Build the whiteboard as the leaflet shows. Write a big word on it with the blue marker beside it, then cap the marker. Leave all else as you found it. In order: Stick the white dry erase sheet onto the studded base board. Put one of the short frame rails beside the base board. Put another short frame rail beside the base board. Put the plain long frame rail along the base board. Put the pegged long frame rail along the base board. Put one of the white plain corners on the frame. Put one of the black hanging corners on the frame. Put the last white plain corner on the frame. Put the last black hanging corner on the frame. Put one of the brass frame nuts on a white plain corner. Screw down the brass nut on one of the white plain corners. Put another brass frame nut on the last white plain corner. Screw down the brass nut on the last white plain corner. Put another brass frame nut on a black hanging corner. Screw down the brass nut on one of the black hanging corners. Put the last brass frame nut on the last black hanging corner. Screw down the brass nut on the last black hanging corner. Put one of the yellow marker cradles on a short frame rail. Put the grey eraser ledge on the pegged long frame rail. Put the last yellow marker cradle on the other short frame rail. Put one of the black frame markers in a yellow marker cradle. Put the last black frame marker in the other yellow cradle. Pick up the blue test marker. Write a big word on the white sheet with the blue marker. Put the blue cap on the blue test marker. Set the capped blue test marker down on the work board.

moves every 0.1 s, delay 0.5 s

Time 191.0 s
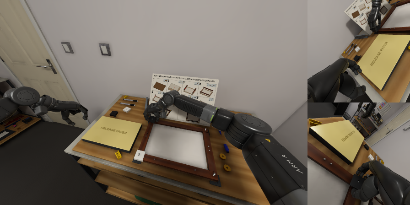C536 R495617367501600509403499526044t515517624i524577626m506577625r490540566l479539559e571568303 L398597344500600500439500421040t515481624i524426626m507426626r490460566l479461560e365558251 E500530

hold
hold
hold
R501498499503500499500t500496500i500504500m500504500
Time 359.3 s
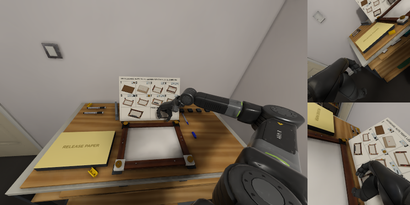C534 R523609367499600500417499556036t515521624i523572626m506573625r490540566l479539560e606555309 L370598246500600500501500400051t515487624i524420626m506420626r490460566l479461560e384555146 E462530

R503513500
R500510500500499499500
R499507500
hold
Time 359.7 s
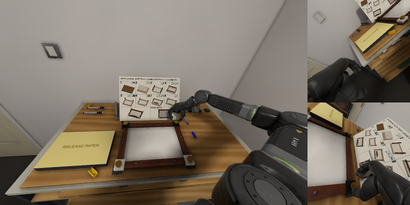C534 R541612369499600500410499543036t515521624i523572626m506573625r490540566l479539560e612555301 L370598246500600500501500400051t515487624i524420626m506420626r490460566l479461560e384555146 E462530

hold
hold
hold
hold
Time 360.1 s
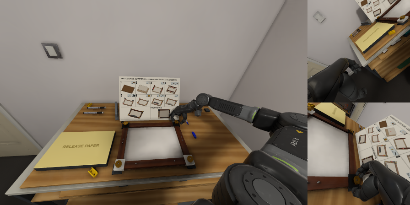C534 R544618369500600500409500541036t515521624i523572626m506573625r490540566l479539560e612555301 L370598246500600500501500400051t515487624i524420626m506420626r490460566l479461560e384555146 E462530

R498500501
hold
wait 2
Rt500504500i500496500m500496500
R500499500500503500500t500509500i500494500m500495500
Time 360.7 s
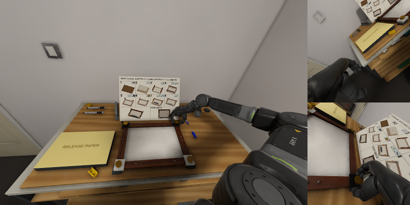C534 R544618369500600500409500541036t515521624i523572626m506573625r490540566l479539560e612555301 L370598246500600500501500400051t515487624i524420626m506420626r490460566l479461560e384555146 E462530

R499499500500515500500t500510500m500495500
R499499499500529500500t500504500i500494500m500495500
R499499499500535500500t500503500i500500499m500495500
R499499499500535500500t501508497i499494498m500496498r500500499l500500499
R500500500499536500500t503525491i498487496m499489495r500500497l500500498e501502499
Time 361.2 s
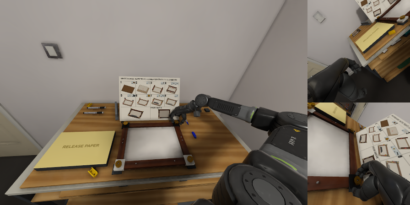C534 R543618370500600500409500542030t515524624i523569626m506570625r490540566l479539560e611555301 L370598246500600500501500400051t515487624i524420626m506420626r490460566l479461560e384555146 E462530

R500500500500538500500t505537482i497480493m499482490l501500497
R500498501501536500500t506533485i498482494m499482492r500500497
R501498502501524500500t508528488i497485495m500484493r500500497l501501497
R501498502500512500500t511531486i497484494m499483492r500500497
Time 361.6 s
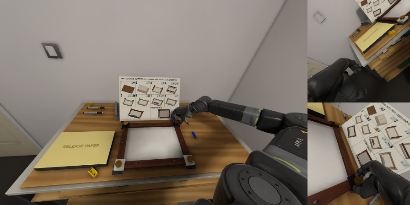C534 R543618369500600500436500577022t514530624i524567625m507567626r490540566l479539559e613553298 L370598246500600500501500400051t515487624i524420626m506420626r490460566l479461560e384555146 E462530

Rt513531486i496486495r500500497l500500498
Rt513529487i497487495m499484493r500500497l500500498
Rt514526489i497489496m500486494l500500498
Rt514523491i497490497m500487495r500501497l500501498
